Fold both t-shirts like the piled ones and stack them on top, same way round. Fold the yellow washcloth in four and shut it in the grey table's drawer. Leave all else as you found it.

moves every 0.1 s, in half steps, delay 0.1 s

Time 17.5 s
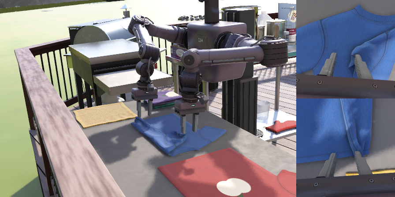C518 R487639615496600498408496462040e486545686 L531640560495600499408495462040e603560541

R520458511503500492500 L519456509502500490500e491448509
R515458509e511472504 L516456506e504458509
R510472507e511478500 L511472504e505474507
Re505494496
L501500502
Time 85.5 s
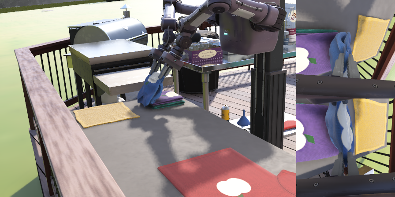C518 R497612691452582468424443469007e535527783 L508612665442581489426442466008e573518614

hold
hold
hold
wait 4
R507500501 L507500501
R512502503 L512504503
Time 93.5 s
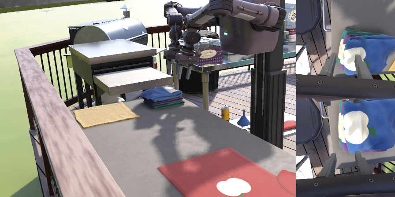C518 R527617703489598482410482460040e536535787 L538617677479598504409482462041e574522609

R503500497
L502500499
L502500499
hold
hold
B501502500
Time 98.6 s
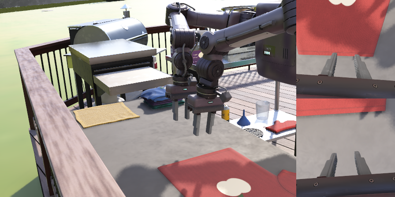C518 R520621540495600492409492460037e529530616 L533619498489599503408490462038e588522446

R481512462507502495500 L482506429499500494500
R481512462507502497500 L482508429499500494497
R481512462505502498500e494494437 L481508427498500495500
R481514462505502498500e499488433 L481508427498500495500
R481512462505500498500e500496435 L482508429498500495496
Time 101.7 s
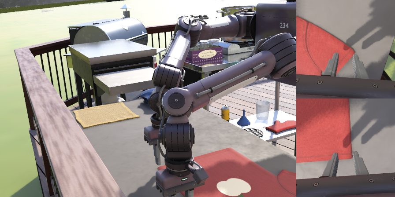C518 R502641501500600500408500462031e533543563 L509642431500600500407500462031e578548455

L508496508
hold
hold
R502498504
R502500504
R502504504 L506502504
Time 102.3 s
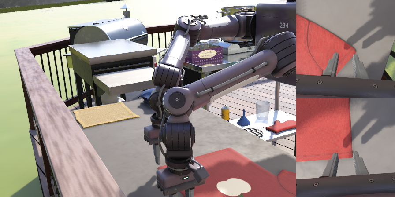C518 R502641501499600500408500462031e533543564 L509641431500600500407500462031e579547454

R502508505 L506508504
R502510505 L506512504
R502514505 L505512502
R504516505 L505512502
R504514505 L506514504
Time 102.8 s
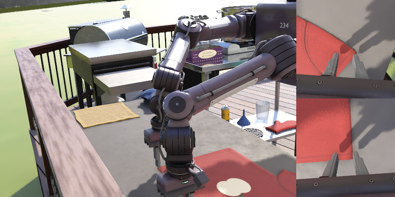C518 R502645502499600500408500462031e533545564 L509645431500600500407500462031e578550456

R502514504 L506512504
R502512504 L505510502
R504510505 L505510502
R504508505 L506506504
R502504504500500500497
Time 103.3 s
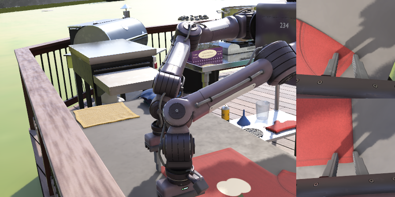C518 R502648502499600500408499462031e533547563 L509648431500600500407500462031e577553459

R503502503500500500490 L509502505500500500493
R506502504500500500490 L511502506
R507502506 L514502507500500500490
R507502506500500500497 L514502507
R510502507500500500490 L513502505500500500490
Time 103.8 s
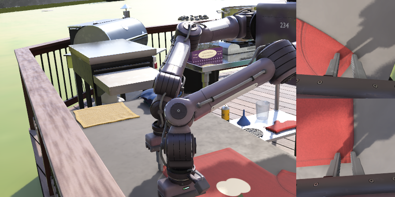C518 R503648502500600500408500462021e533547564 L510648431499600500407500462021e578552456

R510502507500500500490 L513502505
R510502507 L514502507499500498494
R510502507 L514502507
R509502505 L513502505500500500497
R509502505500500500494 L513502505
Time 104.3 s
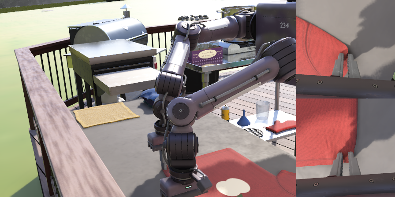C518 R504648503499600500408500462011e532546565 L512648432500600500407500462004e580550453

R509502505500500500494 L511502506500500500504
R504502505500500500505
hold
R504502505500500500495 L506502504500498500495
L508502503
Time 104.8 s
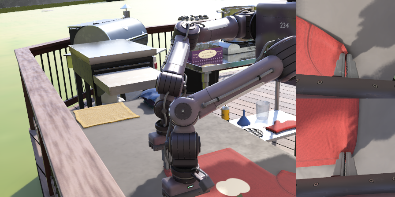C518 R505648503499600500408499462002e532546566 L512648432499600500408499462005e581550451

hold
L508502503
hold
hold
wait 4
R504496505 L508494503
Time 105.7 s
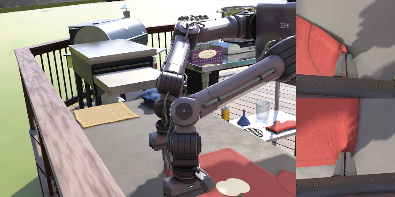C518 R505648503499600500408499462002e532546566 L513648432499600500408499462003e581549451

R507488506499500503500 L509486505
R507482506 L509478505
R509478505497500503500 L511474506499500503500
R506478504498500505500 L511472506
R506478504498500505500e498482505 L511472506499500503500
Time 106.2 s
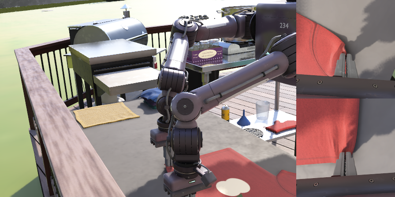C518 R506645504497600499408497462002e530543570 L514644433498600500408498462003e585545446

R504476505498500505500 L509470505
R502474504498500505500 L510468507499500503500
R501472502498500505500 L510466507
R501472502498500505500 L511466506499500503500
R498470501497500508500 L511464506497500503500
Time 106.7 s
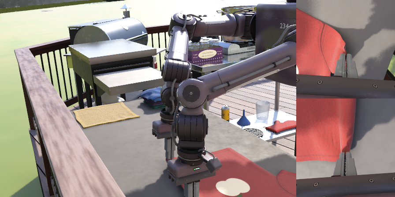C518 R507638504492600497408491462002e529537573 L516635434496600499408496462003e590539440

R498470501497500508500 L511464506497500503500
R498468501497500508500 L514464507499500503500
R496466502497500508500 L514462507500500504500
R496466502497500508500 L514460507498500505500
R496464500495500509500 L514458507496500506500
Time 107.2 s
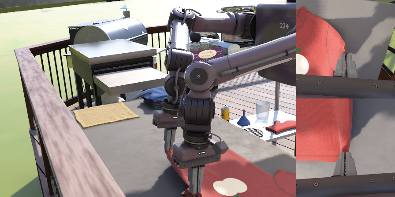C518 R506629504484599494409483462002e529532576 L519626435492600497408491462003e597533435

R496464500495500509500 L517458510497500508500
R494464501495500509500 L519458509497500508500e527476486
R496462500497500508500 L517458510496500506500
R496462500497500508500 L517458510496500506500
R493462499497500508500 L517456508497500508500
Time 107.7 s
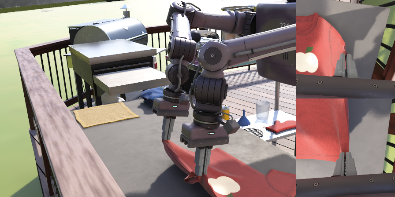C518 R504619503476597490411475463002e529527580 L523614437485599494409484463003e606527430

R491462500497500508500 L514454507497500508500
R491462500497500508500e505478502 L510454507497500508500
R491462500497500508500 L507454506497500508500
R490460498497500508500 L504452505497500508500
R488460497497500508500 L501450502497500508500
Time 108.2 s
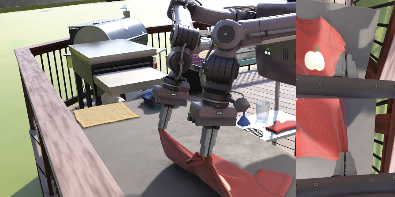C518 R501609502469594488413467464002e531521581 L526602438477597491410476463003e614523428

R488460497497500508500 L497452499495500509500
R488462497497500508500 L496450500495500509500e509476505
R488460497495500509500 L494448501496500511500e510466509
R488460499495500509500 L494448501496500511500e510472507
R488460499497500508500 L494450501496500511500e507482506
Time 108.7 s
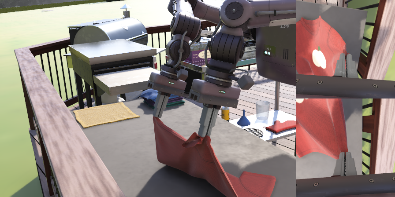C518 R497598500462591484416459465002e532516583 L524588437469594488413467464003e618516428

R488462497497500508500 L493450499496500511500
R487462495497500508500 L492450497495500509500
R488460497497500508500 L492450497495500509500
R488462497496500506500 L491452500496500511500
R486462498496500506500 L491452500496500511500
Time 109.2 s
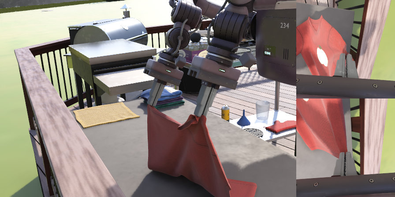C518 R494588498456588482419453466002e534512583 L522575436461590484416457466003e621513429

R488464499497500508500e508484494 L491452500497500508500e500476511
R488466499 L491454500497500508500e500470515
R488464497498500505500 L490454498497500508500e499476513
R488464497496500506500 L489456496497498508500
R488466497496500506500 L488458497497500508500
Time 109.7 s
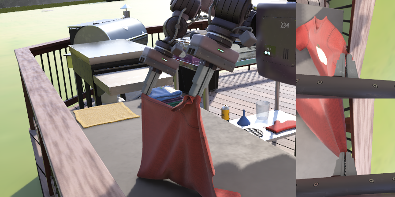C518 R490578497451585480421447467002e536508583 L519562434454587482420450467003e623507431

R488468497498500505500 L487460499496500506500
R488468499498500505500 L486460498496500506500
R488468499498500505500 L488460497496500506500
R488468499498500505500 L488462497496500506500
R488470499498500505500 L486464498496500506500
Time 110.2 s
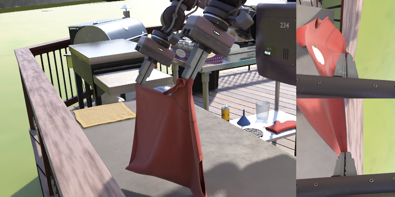C518 R486569495448582478424443468002e537506583 L515552433449583479423444468003e622504433

R488472499498502505500 L485466496499500507500
R490474498498502505500 L485466496499500507500
R490474498498500505500 L486468498498500505500
R490474498498498505500 L486468498498500505500
R491476500498500505500 L488470499498500505500
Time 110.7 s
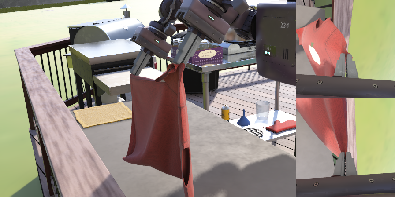C518 R482562494444579477427439469002e539504582 L510543431444580478426440470003e620502435

R491478500497500503500 L488474499497500503500e489488514
R493480499497500503500 L489476496497498503500
R494480501 L488476499498500505500
R494482501499500503500 L490478498498500505500
R496484500499500503500 L493482499
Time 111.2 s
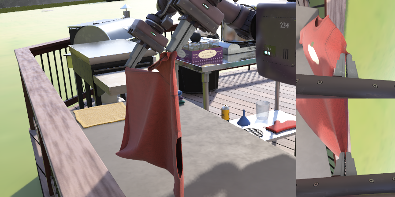C518 R480556493441577476428437471002e540503581 L507536429441577476428437470003e619500438

R496490502499500503500 L496488502
hold
hold
hold
hold
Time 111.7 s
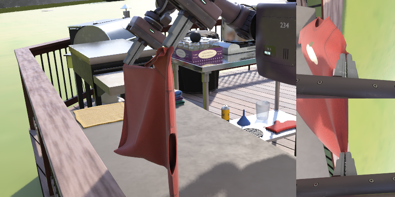C518 R479555492441577476429436471002e540502581 L506535429441577476429436471003e618499438

hold
L499498503
L496498502
hold
hold
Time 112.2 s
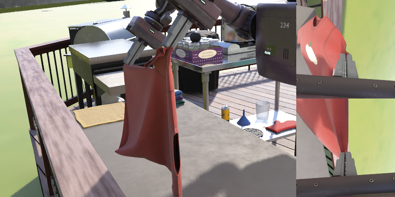C518 R479555492441577476429436471002e540502581 L505535429441577476429436470003e618499438

hold
hold
hold
hold
hold
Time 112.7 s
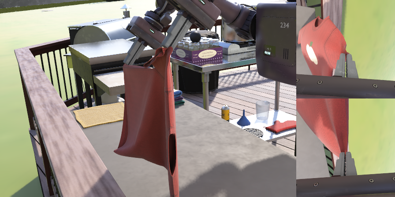C518 R479555492441577476429436471002e540502581 L505535429441577476429436470003e618499438

hold
hold
hold
hold
hold
